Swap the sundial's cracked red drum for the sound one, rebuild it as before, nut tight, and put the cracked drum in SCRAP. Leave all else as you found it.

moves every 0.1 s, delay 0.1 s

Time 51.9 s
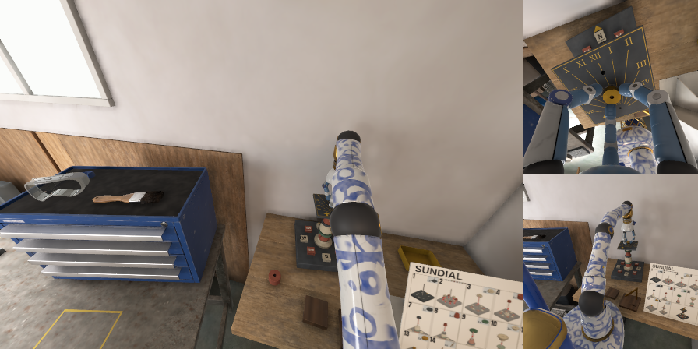C533 R571623394500600500533500406028t500479646i519511647m480511646e547574317

R500500500t500505500i501501500m504498500
R500500500500502500500t500501500i499500500m501499500
R500500500500497500500t500506497i491495496m507495496
R500500499500478500500t500511494i484491492m513492492
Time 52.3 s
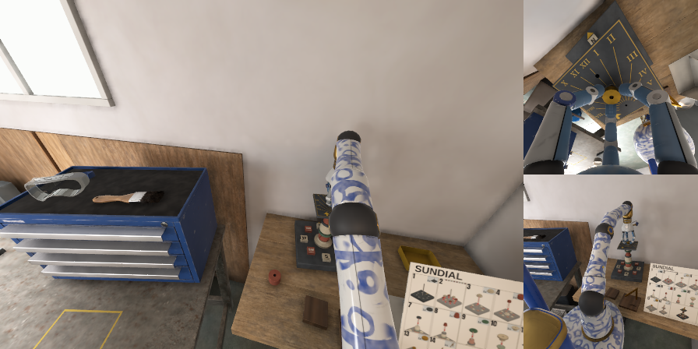C533 R571623394500600500524500403025t500481647i518511646m482510647e547574317

R500500499500457500500t500510495i486492493m513492493
R500499500500447500500t500511495i486492493m513493493
R501499500499445500500t500511495i485491493m515493493
R501499500499446500500t500513494i483490491m518492491
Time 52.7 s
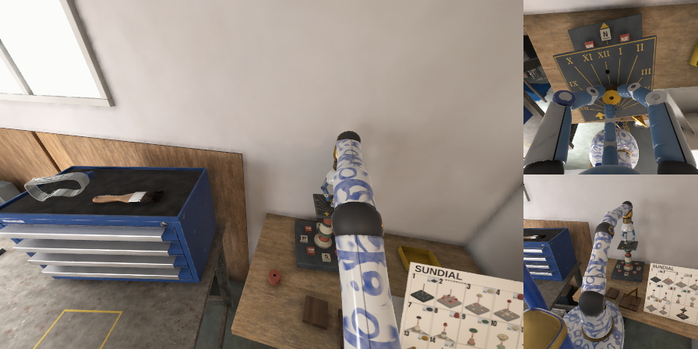C533 R571623394500600500582500442022t500482646i517510646m482508646e548573317

R501499500499446501500t500514493i483489490m519492490
R501499499500446501500i484489491
R501499500500446501500
R501499500500446500500
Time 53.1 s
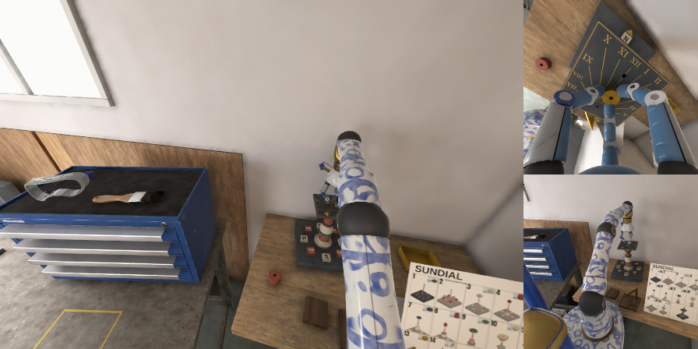C533 R571623394500600500598500519022t500482646i517509646m482508646e550572316

R501499500499446500500
R501499500499446500500
R501499500500446500500
R501499500500446501500
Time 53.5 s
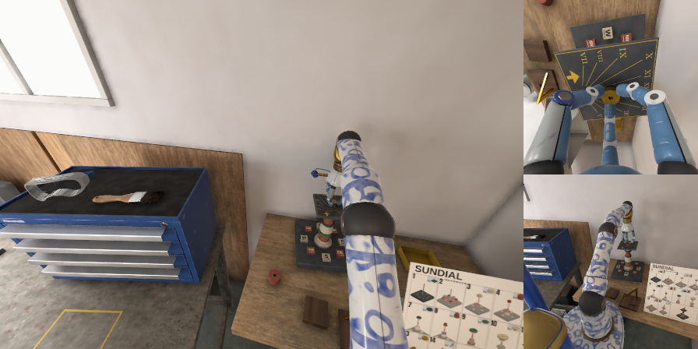C533 R571623394500600500555500584022t500481646i517508646m482508646e552572315

R501499501499446501500
R501499501499446500500
R500499500500445500500i483492491m518493491
R500499500500446500500
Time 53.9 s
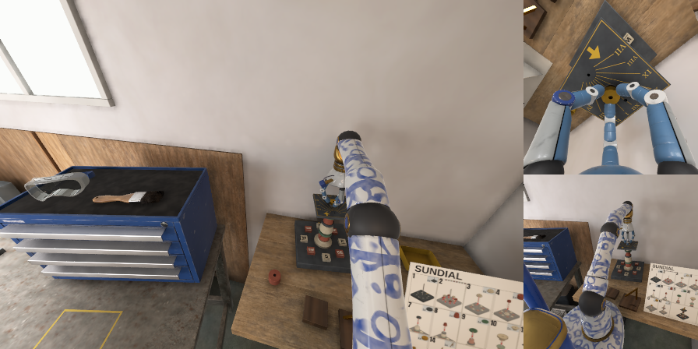C533 R571623394500600500477500597022t500481646i517508646m483508646e555572315

R500499501500446500500
R500499501499446500500
R500499501499445500500
R500500500499445501500i481493491m517491491
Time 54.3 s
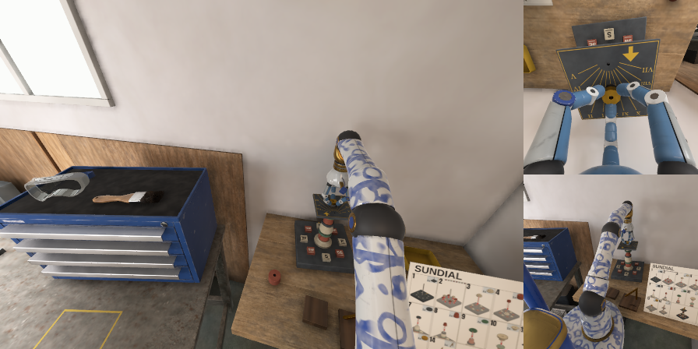C533 R571622394500600500409500542022t500482646i518508646m484510646e556573315

R500500500499445501500
R500500500500445500500
R500499500500449500500i480492490m516489491
R500497500500467500500
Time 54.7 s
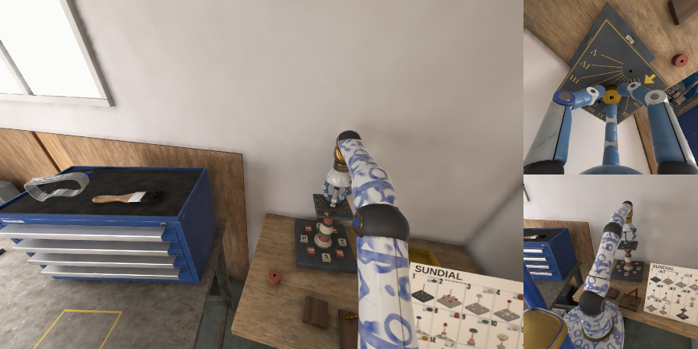C533 R571622394500600500403500474022t500482645i518509646m484510646e558572315

R500497500
R500496500500498500500
R500496500
hold
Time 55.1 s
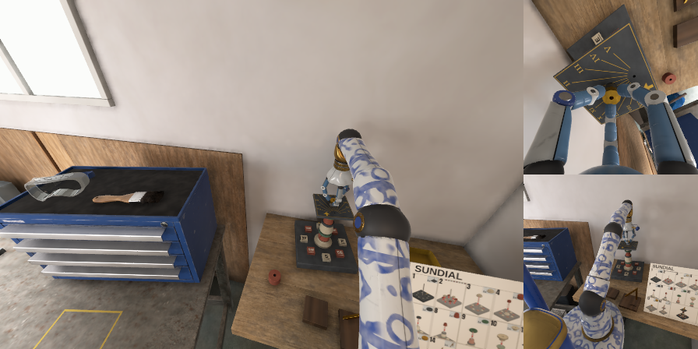C533 R571621394500600500407500463022t500482646i517510646m483509646e559573315

hold
hold
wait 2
R499494500
R501488498500501500500
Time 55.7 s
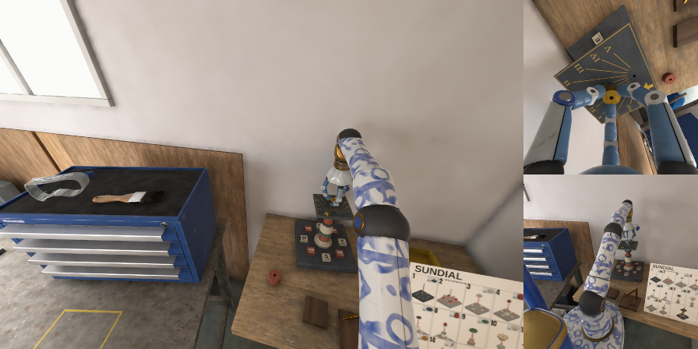C533 R571620394500600500407500464022t500482646i517509646m483509646e558573315

R508486489500506500500
R518485478500513500500
R528488466500522500500e506466469
R536494460500530500500
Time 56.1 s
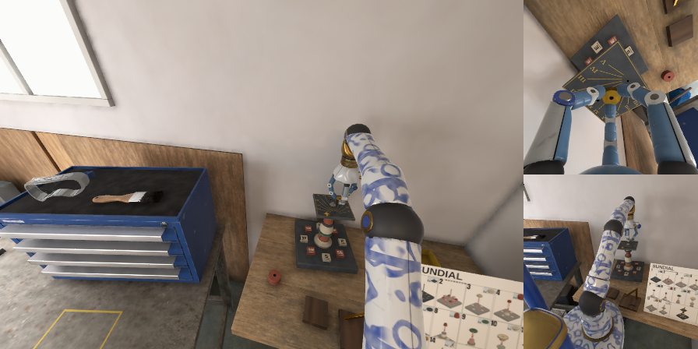C533 R578615386500600500402500482022t500482646i517510646m483509646e560564307

R541504459500537500500
R543514463500541500500
R542526471500544500500
R538535481500546500500
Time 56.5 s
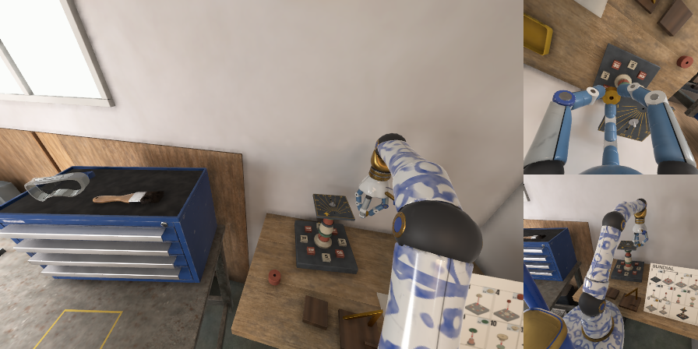C533 R596621370500600500409500541022t500482646i517510646m483509646e564555296

R532543491500546500500
R527547498500546499500
R523549504500547499500t499513494m518490490
R520550510500547499500
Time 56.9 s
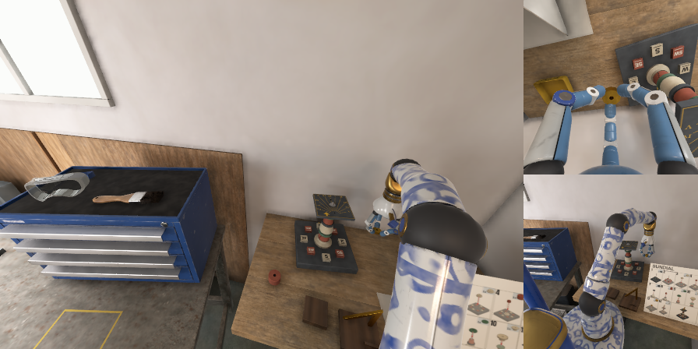C533 R608641368499600500456500590022t500482646i517510646m483509646e568561300

R517552515500546499500
R513553518500545499500
R511554520501543499500
R510554521501539499500
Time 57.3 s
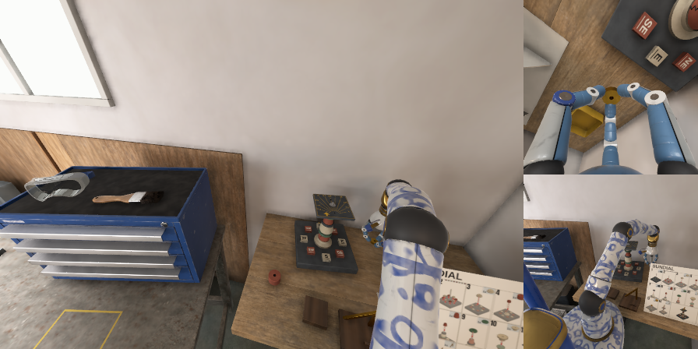C533 R615664375499600499521501598022t500482646i517510646m483509646e571575312

R508551522501533499500
R505545522501526499500
R503532517501517499500
R501521511501510500500
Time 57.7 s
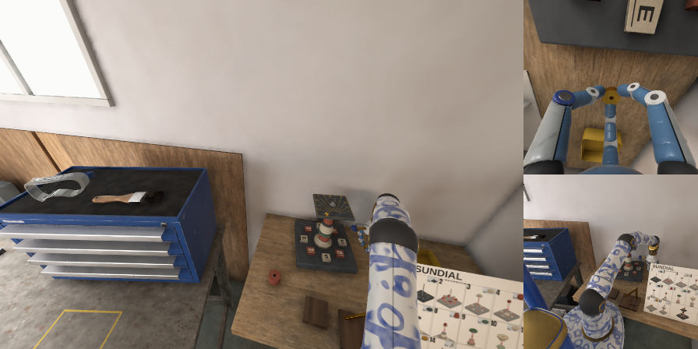C533 R618683383500600499558501581022t500482646i517510646m483509646e574592321

R500509505501505500500
R500502502
hold
hold
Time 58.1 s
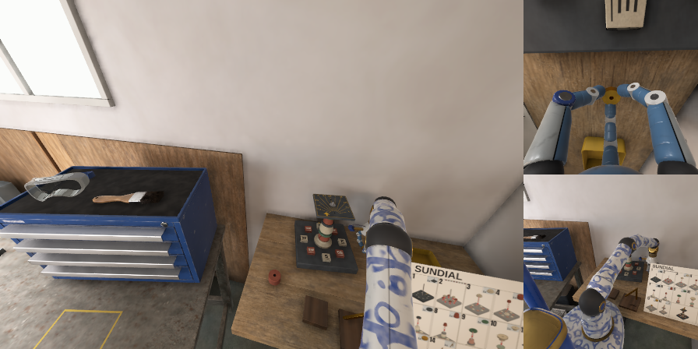C533 R618685385499600500562501579022t500482646i517510646m483509646e574595322

hold
R499505500501499498500
R498511499502499497500
R498513499
R499511500t499509496i485493493m514492493
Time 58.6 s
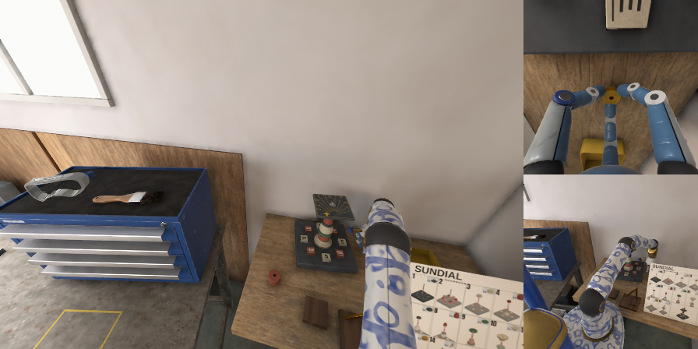C533 R617688385502600501561498579022t500482646i517510646m483509646e573594322

R500506500t500503499i495497498m505497498
Rt500499500i501500500m499500500
R500501500t500499500i501501500m499501500
Rt500498500i501501500m499501500
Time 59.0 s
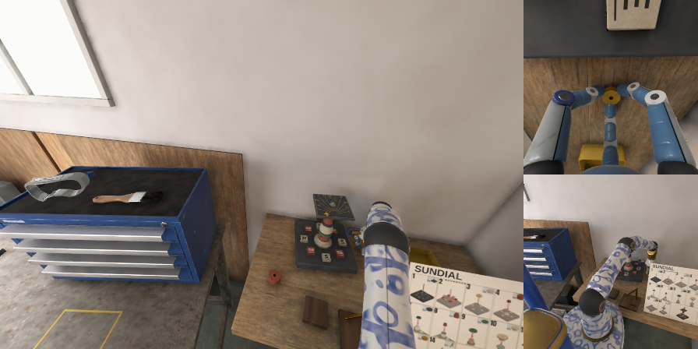C533 R617690385502600502561497579025t500481646i518510646m481510647e573595322

R500501500t500498500i502501500m498501500
Rt500494500i505503500m495503500
Rt500492500i508505500m493504500
Rt500493500m495504500
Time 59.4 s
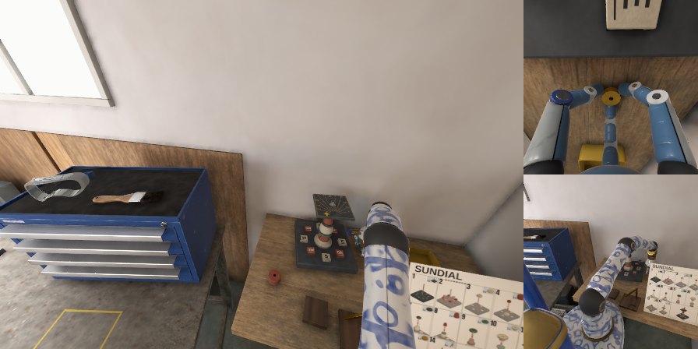C533 R617691385502600502561497579032t500477646i521512646m478512647e573595322

Rt500495500i504503500
hold
hold
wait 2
R500492500
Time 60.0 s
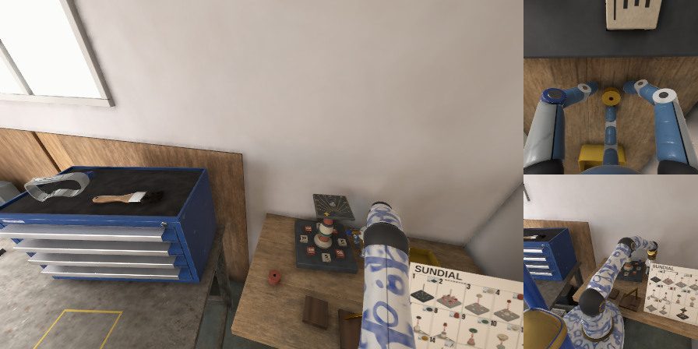C533 R617691385502600502561498579044t500470646i526515646m474515647e573595322

R500483498t500496500i503502500m497502500
R497476488500499500500t500491500i508504500m492505500
R494473476500498500500t500486500i512507500m487507500e488463488
R491464468500496500500t500483500i515509500m484509500
